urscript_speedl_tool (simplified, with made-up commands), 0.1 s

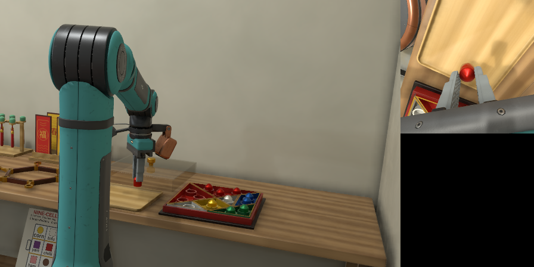R -163 390 1362, -1 100 0, -42 -1 91, 24. Camera 468, 1 18 98, 100 -7 0

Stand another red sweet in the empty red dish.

speedl(in_tool([-0.216, -0.106, 0.000, 0.00, 0.00, 0.00]), a=5)
rq_move(203)
